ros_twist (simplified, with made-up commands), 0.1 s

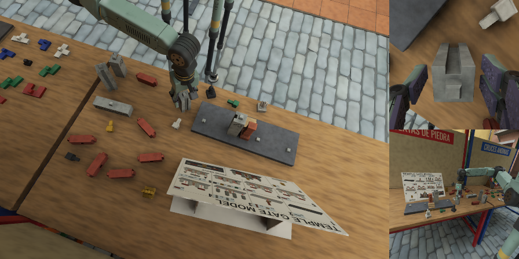R 601 205 82, 0 0 -100, 75 -66 0, 62. Base. Camera 959 376 761, -35 -11 -93, -41 91 5

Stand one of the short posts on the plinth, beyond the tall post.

twist: {linear: {x: 0.000, y: 0.000, z: 0.000}, angular: {x: 0.00, y: 0.00, z: 0.00}}
gripper: {position: 0.031}
cmd_vel: {linear: {x: 0.000, y: 0.000}, angular: {z: 0.00}}
